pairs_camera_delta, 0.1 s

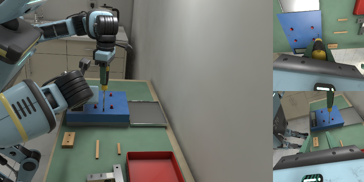R -178 24 729, -16 13 98, 99 1 16, 48. L -126 -47 905, -10 90 43, -17 41 -90, 33. Base. Camera 1393, 9 -90 -43

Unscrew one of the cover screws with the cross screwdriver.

R: position x=+0 y=+0 z=+0 | L: position x=+0 y=+2 z=+1 rotation rx=+2.7 ry=-26.4 rz=-12.5 grip=-32 | base forward=+0 left=+0 turn_left=+0.0
